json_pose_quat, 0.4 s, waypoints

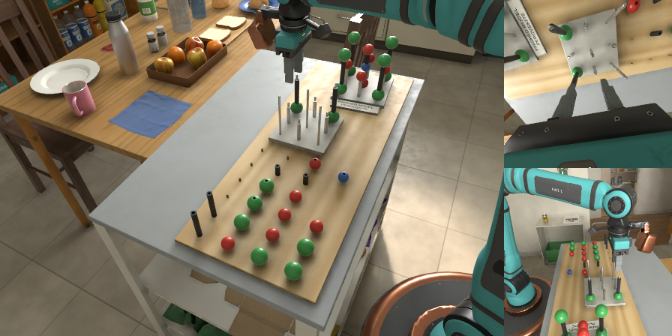R 642 -305 174, 0 0 -100, 0 100 0, 46. Camera 288 502 689, 39 -61 -69, -88 -47 -7
{"arm": {"position": [0.642, -0.305, 0.174], "rotation": [0.001, 0.000, -1.000, 0.000], "gripper": 0.046}}

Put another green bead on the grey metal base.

{"arm": {"position": [0.611, -0.140, 0.165], "rotation": [0.001, -0.001, -1.000, -0.001]}}
